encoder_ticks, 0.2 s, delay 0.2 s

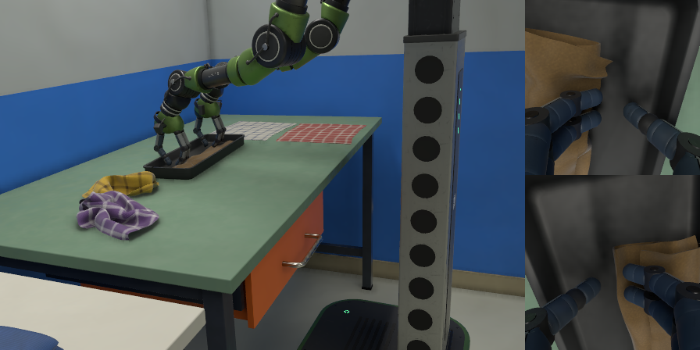R joints -12 19 59 -9 -41 -165, 620 -116 829, -3 0 -100, -100 -4 3, 21, tips 0 -20 145, 12 18 146, -12 18 146. L joints -12 16 63 -15 -44 -155, 604 128 828, -4 -1 -100, 99 10 -4, 20, tips 0 19 145, 12 -18 146, -12 -18 147. Torso joints 762. Base. Camera -269 1350 1204, 41 -87 -28, -91 -42 -5
1909,2263,2724,1941,1583,169,21,0,-20,145,12,18,146,-12,18,146,1911,2232,2769,1875,1547,289,20,0,19,145,12,-18,146,-12,-18,147,762,0,0,2048

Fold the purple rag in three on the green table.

1912,2243,2802,1936,1529,177,21,0,-20,146,12,18,146,-12,18,147,1911,2216,2840,1868,1493,293,20,0,19,145,12,-18,146,-12,-19,146,762,0,0,2048
